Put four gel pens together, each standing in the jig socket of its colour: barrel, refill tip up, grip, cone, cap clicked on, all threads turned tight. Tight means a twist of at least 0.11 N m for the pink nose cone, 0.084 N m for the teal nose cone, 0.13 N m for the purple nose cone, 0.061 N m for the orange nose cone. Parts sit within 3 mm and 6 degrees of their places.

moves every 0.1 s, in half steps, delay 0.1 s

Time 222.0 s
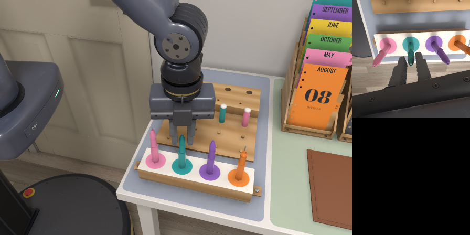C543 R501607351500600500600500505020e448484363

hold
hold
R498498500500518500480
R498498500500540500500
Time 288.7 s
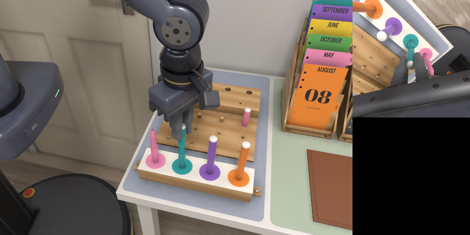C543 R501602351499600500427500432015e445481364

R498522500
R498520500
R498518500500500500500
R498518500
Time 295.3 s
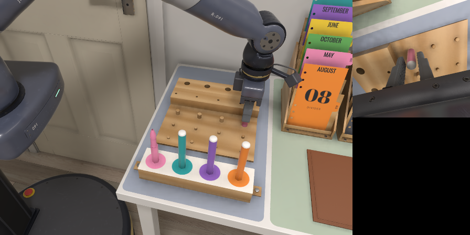C543 R544627390499600500473500404025e476518383

hold
hold
hold
hold
R500482498
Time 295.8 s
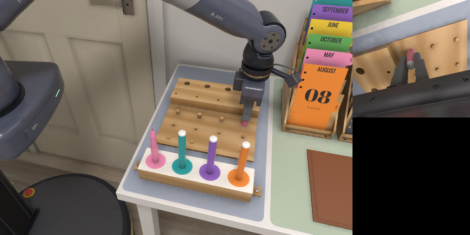C543 R544627390499600500473500404015e476518383

R498462498
R495434497500494498500
R489414494500488500500
R475408486500486500500
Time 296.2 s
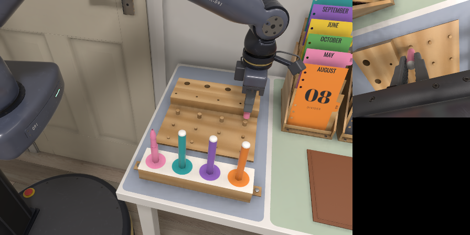C543 R543617390500600500477500403015e473513383

R460414476500484500500
R444424466500482500500
R431438458500482502500
R421454452500482502500
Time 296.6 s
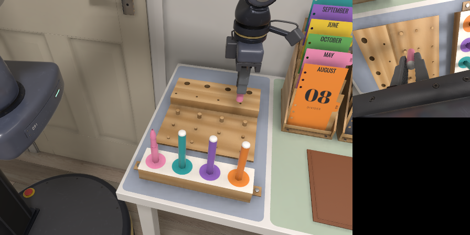C543 R534600384500600500489500401015e463498380

R415466449500482502500
R415472449500482500500
R413472449500482500500
R415474449500482502500
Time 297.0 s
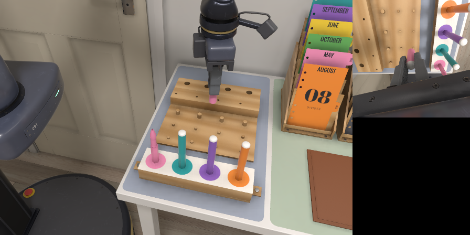C543 R516592373501600500503500400015e449484375

R415474447500482502500
R417478450498482500500
R422484454498482500500
R431494458500482502500
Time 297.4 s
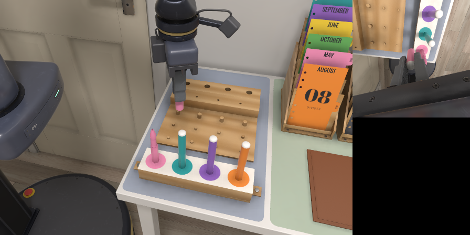C543 R498587362500600500517500401015e435475371

R442504465500484502500
R457516474500486500500
R475526486500488500500
R491524493
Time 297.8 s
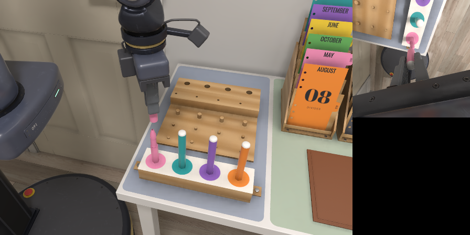C543 R486589355500600501528501404015e427471368

R496518499498498500500
R498510500
hold
hold
